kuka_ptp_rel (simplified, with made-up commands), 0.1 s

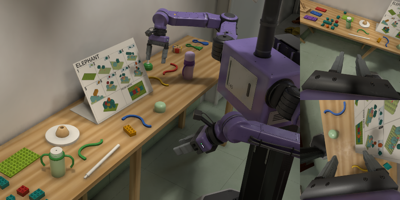R joints 88 130 97 118 77 103 -82, 267 -539 198, 20 23 -95, 62 -78 -7, 78. L joints 105 88 84 123 92 57 -30, 504 250 284, 52 -56 -64, -73 -68 0, 38. Torso joints 688. Base. Camera 1028 1200 1120, -33 -78 -52, -93 37 4

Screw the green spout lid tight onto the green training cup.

R: PTP_REL {A1 -0.86, A2 -0.69, A3 -0.87, A4 -3.70, A5 -0.99, A6 -0.33, A7 -2.04}
R: GRIP(79.6)
